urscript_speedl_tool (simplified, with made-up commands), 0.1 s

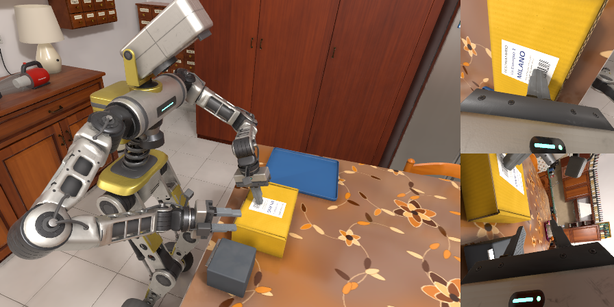R 40 602 577, 97 17 17, 17 -98 -1, 50. L 130 655 726, 33 94 -12, -88 35 33, 0. Base. Camera 751, 2 54 84, 100 -4 0

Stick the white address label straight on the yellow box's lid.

right: speedl(in_tool([0.000, 0.000, 0.000, 0.00, 0.00, 0.00]), a=5)
right: rq_move(138)
left: speedl(in_tool([-0.001, -0.041, -0.112, 0.00, 0.00, 0.00]), a=5)
left: rq_move(255)
set_base([0.000, 0.000, 0.00])
